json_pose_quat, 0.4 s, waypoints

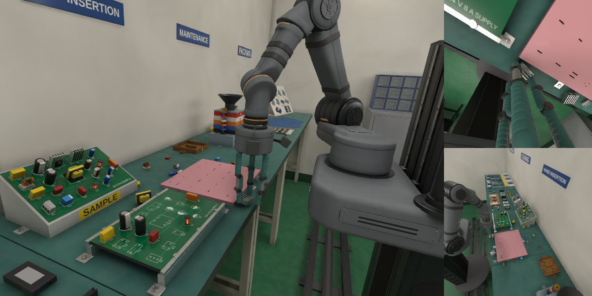R 315 48 29, 0 -1 -100, 96 -27 0, 42. Base. Camera 152 669 353, 36 -89 -28, -92 -39 5
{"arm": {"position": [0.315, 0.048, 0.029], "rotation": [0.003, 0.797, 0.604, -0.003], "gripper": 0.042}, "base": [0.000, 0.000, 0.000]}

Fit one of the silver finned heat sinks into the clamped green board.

{"arm": {"position": [0.351, 0.032, 0.047], "rotation": [0.002, 0.718, 0.696, -0.006], "gripper": 0.039}}
